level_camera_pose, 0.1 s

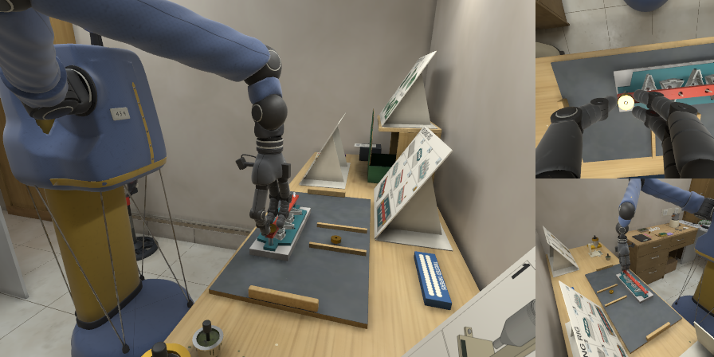R 1 328 661, -1 100 1, 47 0 88, 26, tips 0 -25 177, 15 24 178, -15 24 178. Base. Camera 428, 0 31 95, 100 2 0
R500582415499600501547500588026t500500500i500500500m500500500 B500500500

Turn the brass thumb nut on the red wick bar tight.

R501582415499600500508500600026m500500501
